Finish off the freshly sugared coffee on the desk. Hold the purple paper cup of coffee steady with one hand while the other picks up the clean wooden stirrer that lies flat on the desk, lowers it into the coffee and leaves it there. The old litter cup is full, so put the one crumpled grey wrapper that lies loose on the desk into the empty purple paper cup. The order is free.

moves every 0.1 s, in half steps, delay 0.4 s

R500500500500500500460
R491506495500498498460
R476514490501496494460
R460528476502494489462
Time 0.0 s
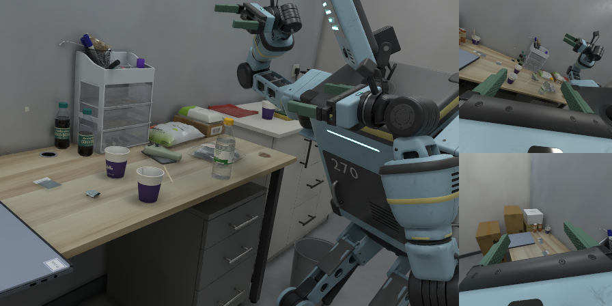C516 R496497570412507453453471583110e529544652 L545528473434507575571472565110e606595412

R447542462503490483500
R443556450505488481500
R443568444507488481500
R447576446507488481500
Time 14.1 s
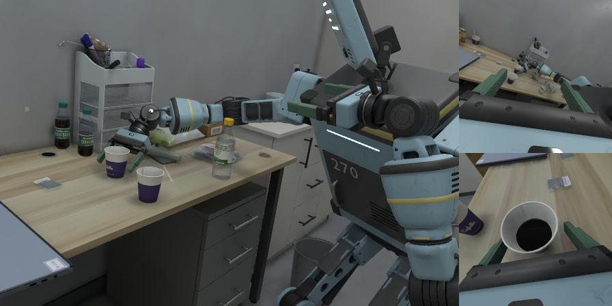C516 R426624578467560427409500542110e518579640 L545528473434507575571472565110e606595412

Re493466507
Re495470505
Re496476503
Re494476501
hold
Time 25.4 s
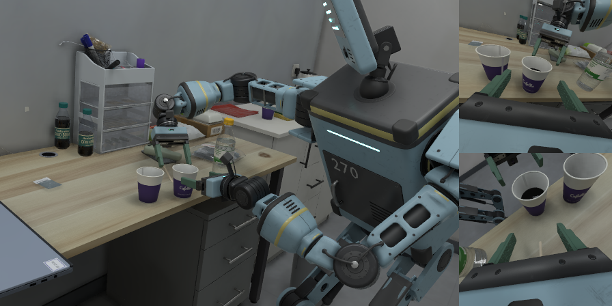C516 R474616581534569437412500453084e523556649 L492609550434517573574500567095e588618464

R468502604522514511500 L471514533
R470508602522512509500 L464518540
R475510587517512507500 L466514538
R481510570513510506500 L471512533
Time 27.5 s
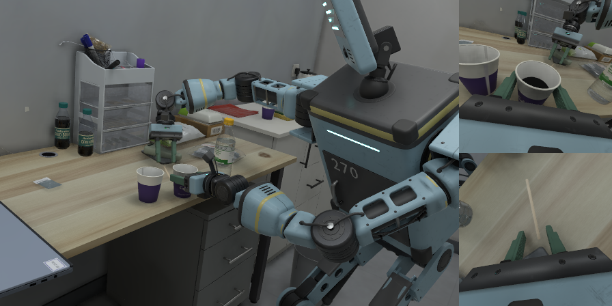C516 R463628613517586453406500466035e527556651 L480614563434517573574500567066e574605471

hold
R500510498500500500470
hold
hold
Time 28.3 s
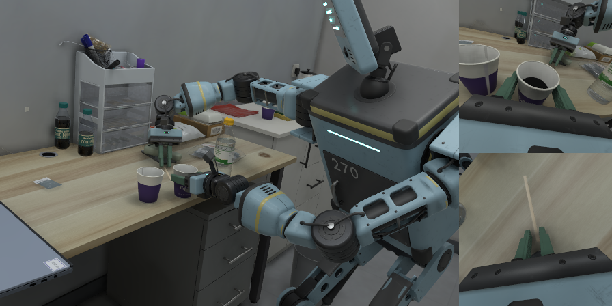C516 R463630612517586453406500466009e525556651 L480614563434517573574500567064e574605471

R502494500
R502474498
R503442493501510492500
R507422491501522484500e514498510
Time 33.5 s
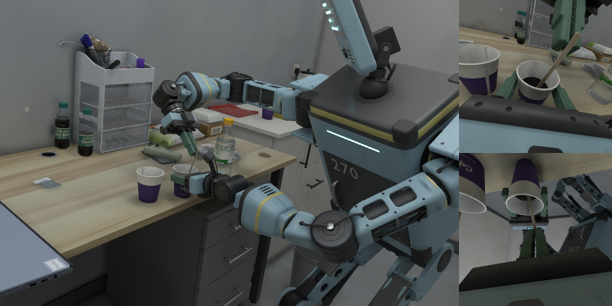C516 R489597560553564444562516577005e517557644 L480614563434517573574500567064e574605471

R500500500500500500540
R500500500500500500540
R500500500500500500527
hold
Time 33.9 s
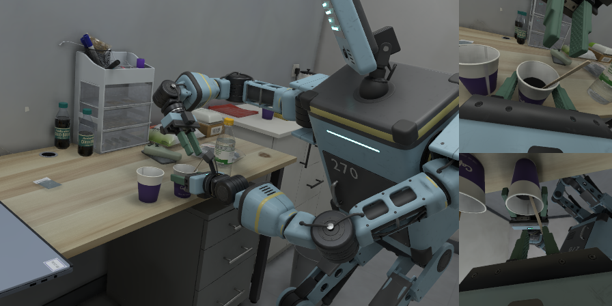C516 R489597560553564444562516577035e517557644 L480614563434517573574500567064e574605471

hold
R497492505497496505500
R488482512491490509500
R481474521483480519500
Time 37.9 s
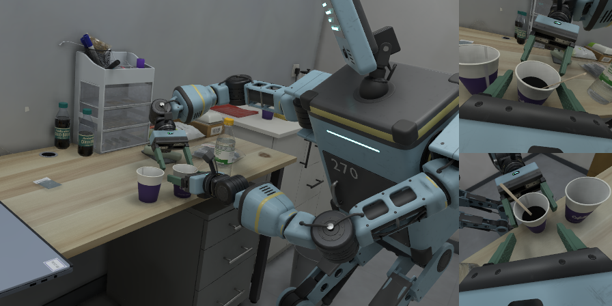C516 R477615570541560432414500448084e519559646 L480614563434517573574500567088e574605471

R503504495 L552488443498498498500
R508512487 L557478436495496497500
R516520475 L558468434495496495500e546526444
R522526462 L555462437493494491500e534512446
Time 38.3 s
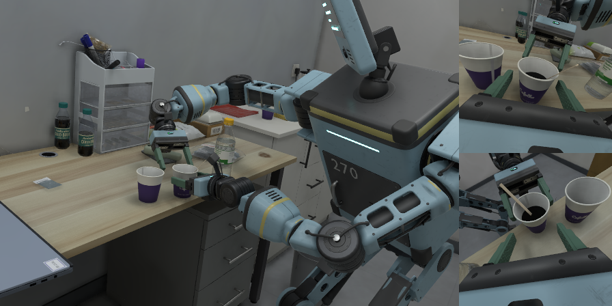C516 R477615570541560432414500448084e519559646 L485614558434518573574500567088e578609468

R526526457 L553458439491492491500
R524520460 L549458441491492491500
R521514466 L544462448493494491500
R514510475 L538470458495496493500
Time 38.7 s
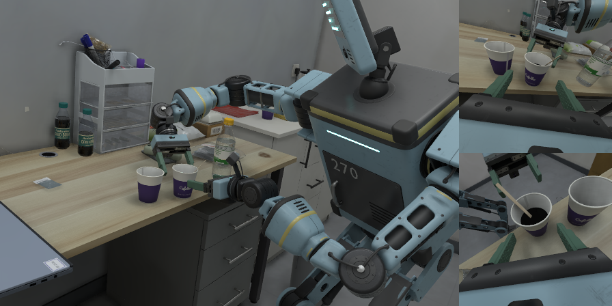C516 R479618566541560432414500448084e518559645 L497608544432522570572500570088e589617456

R508506487 L528478469495496495500
R503502495 L519484479
L510490488498498498500
L503496495
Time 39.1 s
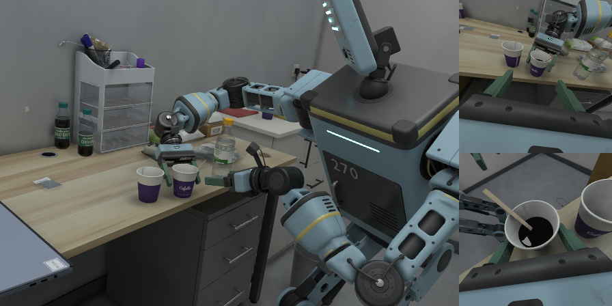C516 R485622558541560432415500448084e517561644 L508600531430531564568500574088e594618447

hold
L500500500
hold
R500500500500500500476
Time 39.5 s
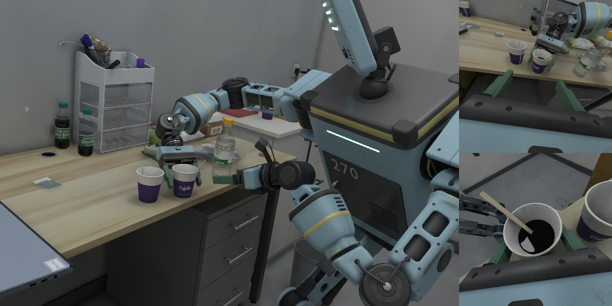C516 R485622556541560432414500448084e516562643 L512597527429534562566500575088e596617443

hold
hold
hold
R498494502500502500500
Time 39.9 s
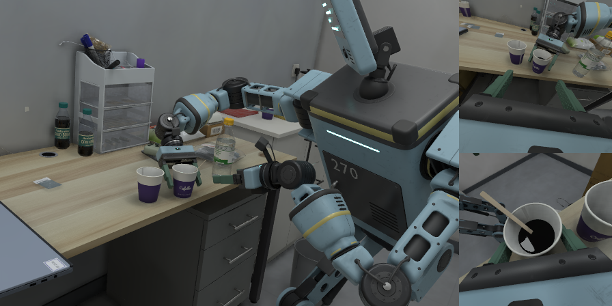C516 R485622556541560432414500448083e517561644 L512597527429534562566500575088e596617443

R495482507500504500500
R487474518500510500500
R476474530500518500500
R462478542500526500500
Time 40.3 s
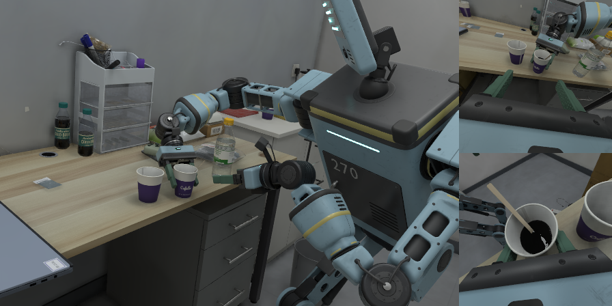C516 R485622557541560431414500448061e517561644 L512597527430534562566500575088e596617443

R449486549500532500500
R437490547500536500500
R426494544498538500500
R417496540498538500500
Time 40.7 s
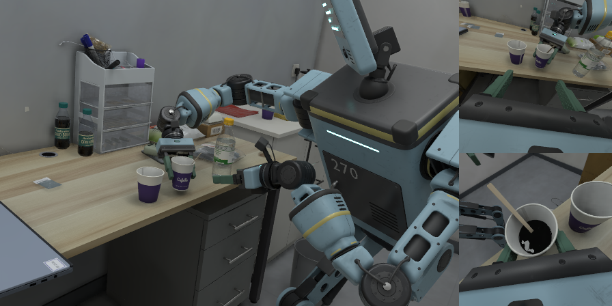C516 R481617562534560428409500458061e520558646 L512597527430534562566500575088e596617443

R415500536500536500500
R414502530500536500500
R413502524500536500500
R414504518500536500500
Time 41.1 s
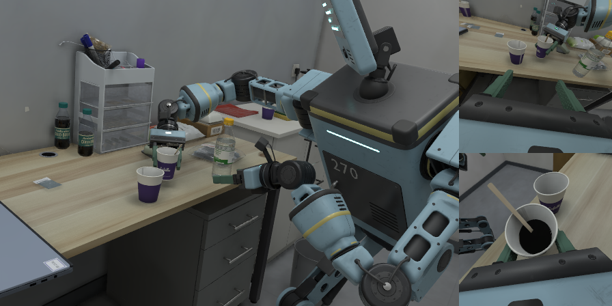C516 R466616572513560421401500484061e524555650 L512597527429534562566500575088e596617443

R416506509500536500500
R425508502500532500500
R437510496500528502500
R450516494500522502500
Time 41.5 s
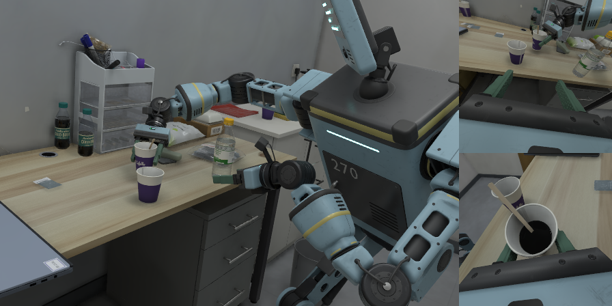C516 R447616578491560420401500512061e521557648 L512597527429534562566500575088e596617443

R462518492500518500500
R475520494500514500500
R485520496
R494516499500502500500
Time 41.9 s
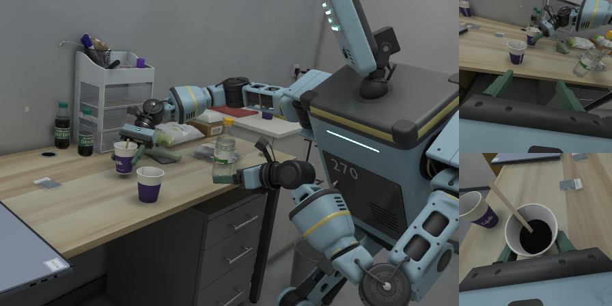C516 R431619578473560425406500534061e517561644 L512597527429534562566500575088e596617443

R500506498500502500500
hold
hold
hold
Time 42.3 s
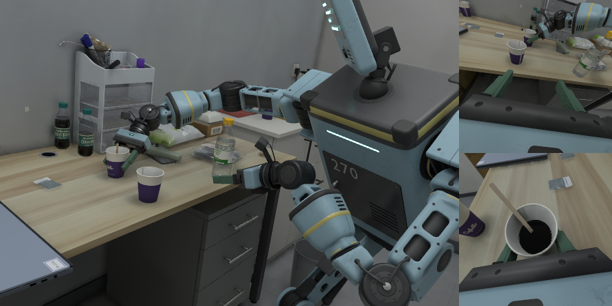C516 R426623577467560427409500541061e514564641 L512597527429534562566500575088e596617443

hold
R500506500502498500539
hold
hold
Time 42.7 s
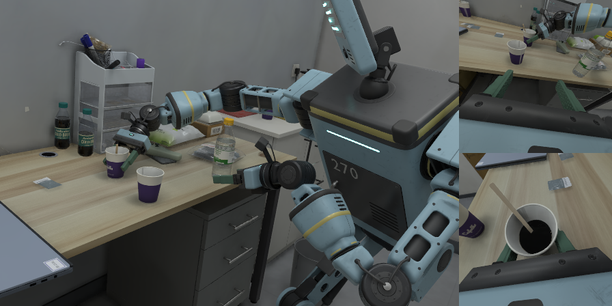C516 R426623577466560427409500542061e514564641 L512597527429534562566500575088e596617443

R502500500
hold
hold
R503498506
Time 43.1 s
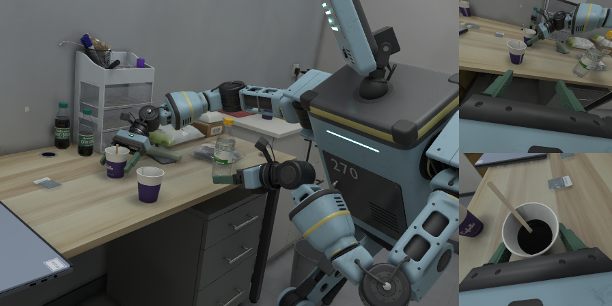C516 R426624577467560427409500542091e514564641 L512597527430534562566500575088e596617443

R509494517
R515488532
R524476549500502498500
R528462558504504497500
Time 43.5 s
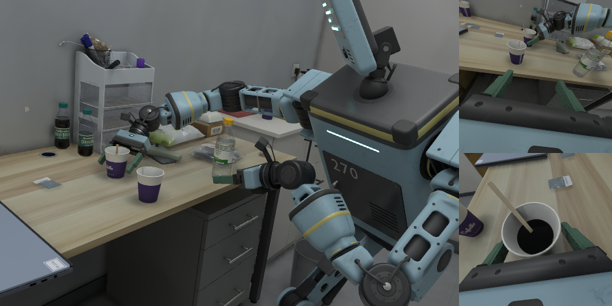C516 R426624577467560428409500542100e514564641 L512597527430534562566500575088e596617443

R525444557508504497500
R521436545509506494500
R516440534507506495500
R512454522508506497500e523484517
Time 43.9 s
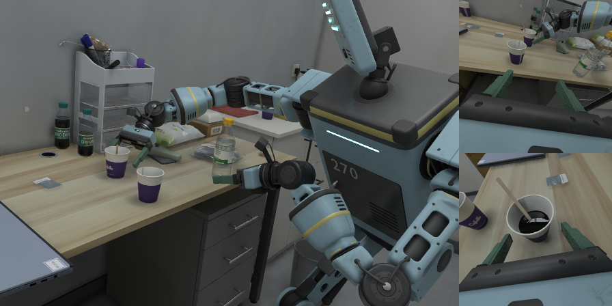C516 R430620585466561428410500543100e518560645 L512597527430534562566500575088e596617443

R506466515506504497500
R504478510
R501494506502500500500
R500498502
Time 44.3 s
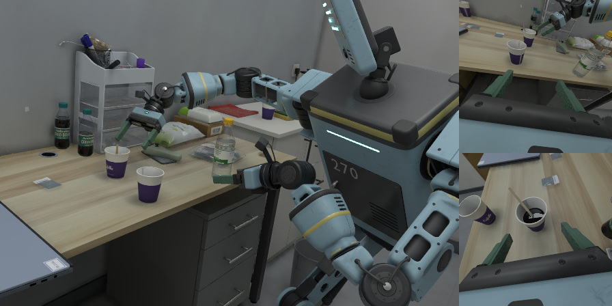C516 R434607595465566434412500547100e526552651 L512597527429534562566500575088e596617443

hold
hold
hold
hold
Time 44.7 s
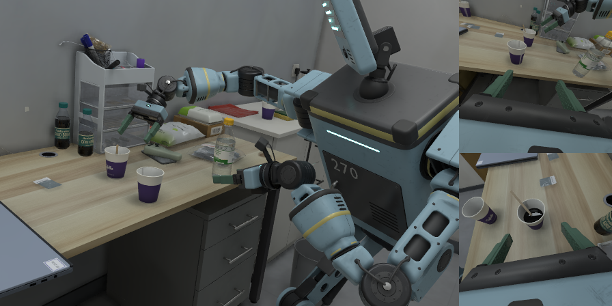C516 R435603597465568436412500548100e528550652 L512597527430534562566500575088e596617443

hold
hold
hold
hold
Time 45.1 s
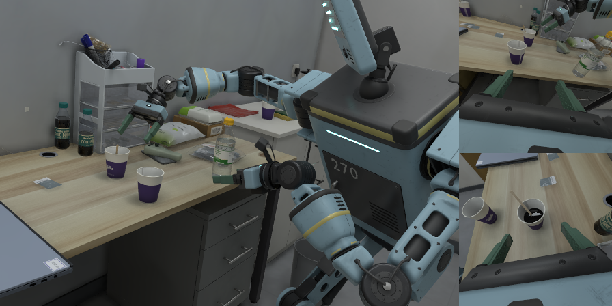C516 R435603597465568436412500548100e528550652 L512597527429534562566500575088e596617443

hold
hold
hold
hold
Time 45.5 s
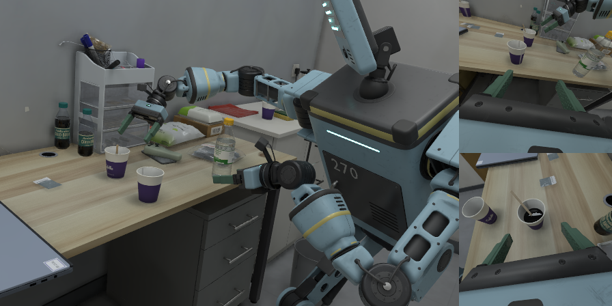C516 R435603597465568436412500548100e528550652 L512597527429534562566500575088e596617443

hold
hold
hold
hold
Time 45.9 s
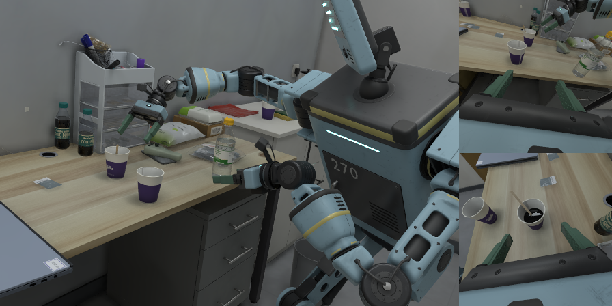C516 R435603596465568436412500548100e528550652 L512597527429534562566500575088e596617443

hold
hold
hold
hold
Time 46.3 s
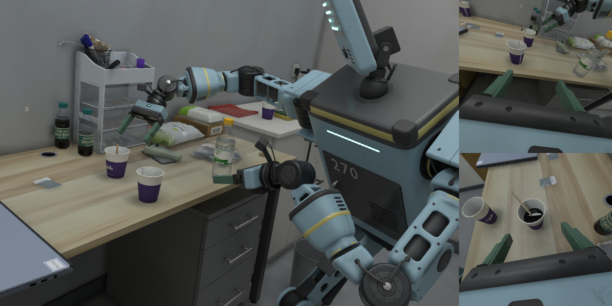C516 R435603596465568436412500548100e528550652 L512597527429534562566500575088e596617443

done
